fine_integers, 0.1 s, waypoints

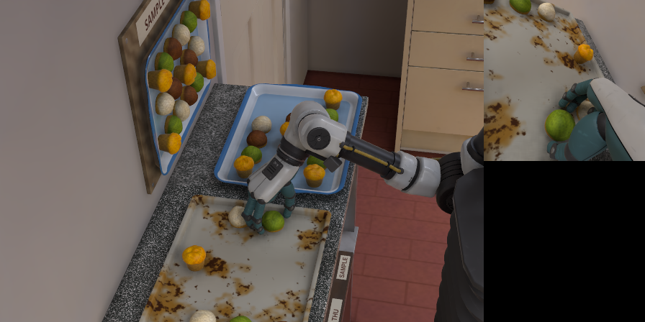R 485 -190 20, 0 0 -100, 80 61 0, 53, tips 15 13 124, 24 81 126, 6 81 126, -10 40 66, -21 39 59. Base. Camera 363 918 1112, 12 -76 -64, -99 -11 -6
48515,-19013,2038,13937,28135,12,5349,1502,1269,12413,2408,8108,12554,608,8127,12556,-1007,4020,6627,-2103,3917,5937,0,0,0

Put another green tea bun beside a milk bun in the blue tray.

48513,-18955,2086,13940,28136,8,5119,1509,1510,12413,2412,7867,12554,608,7877,12558,-1015,3995,6625,-2070,3919,5887,-1,62,1
